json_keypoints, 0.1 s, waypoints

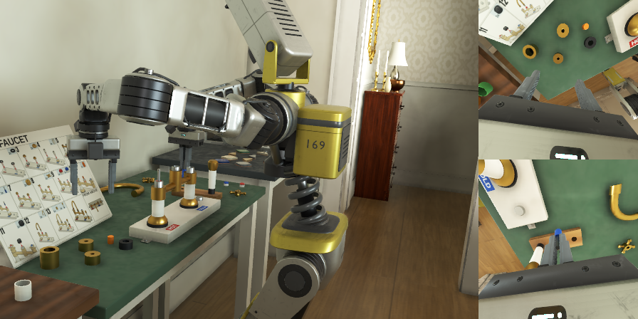R 436 -255 124, 1 0 -100, 100 0 1, 7. L 391 319 181, 0 0 -100, -74 -68 0, 70. Base. Camera -290 1269 502, 32 -92 -20, -94 -34 6
{"right": {"points": [434.8, -255.5, 244.2, 422.1, -255.4, 124.1, 449.0, -255.4, 124.3]}, "left": {"points": [390.9, 318.4, 301.1, 358.1, 288.4, 180.9, 424.2, 349.2, 181.3]}, "base": [0.0, 0.0, 0.000]}

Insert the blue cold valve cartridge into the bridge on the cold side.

{"right": {"points": [407.9, -211.7, 274.4, 397.7, -212.0, 154.4, 417.7, -211.8, 154.3]}, "left": {"points": [391.4, 319.6, 301.5, 358.4, 289.3, 181.5, 424.6, 349.8, 181.5]}, "base": [0.3, 0.0, 0.001]}
